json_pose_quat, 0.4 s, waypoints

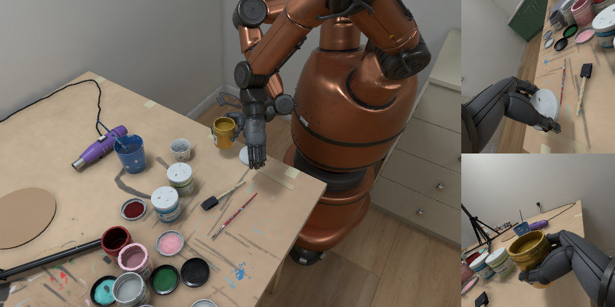R 485 114 89, 66 71 -24, 73 -68 0, 57, tips 13 4 104, 17 73 106, 3 75 105, -11 75 102. L 434 258 134, 0 -1 -100, -6 -100 1, 66, tips 13 3 105, 17 -74 106, 3 -77 106, -10 -73 102. Camera 599 828 784, -13 -67 -74, -98 19 0
{"right": {"position": [0.485, 0.114, 0.089], "rotation": [0.245, -0.723, -0.315, -0.564], "gripper": 0.057, "thumb": [0.013, 0.004, 0.104], "index": [0.017, 0.073, 0.106], "middle": [0.003, 0.075, 0.105], "ring": [-0.011, 0.075, 0.102]}, "left": {"position": [0.434, 0.258, 0.134], "rotation": [0.003, 1.000, -0.030, 0.002], "gripper": 0.066, "thumb": [0.013, 0.003, 0.105], "index": [0.017, -0.074, 0.106], "middle": [0.003, -0.077, 0.106], "ring": [-0.010, -0.073, 0.102]}}

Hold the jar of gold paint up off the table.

{"right": {"position": [0.484, 0.114, 0.089], "gripper": 0.042, "thumb": [0.015, 0.044, 0.095], "index": [0.017, 0.052, 0.103], "middle": [0.003, 0.063, 0.104], "ring": [-0.010, 0.069, 0.102]}, "left": {"position": [0.403, 0.347, 0.080], "rotation": [0.001, 0.968, -0.252, 0.004], "gripper": 0.051, "thumb": [0.012, -0.014, 0.107], "index": [0.016, -0.064, 0.106], "middle": [0.004, -0.071, 0.106], "ring": [-0.009, -0.069, 0.102]}}
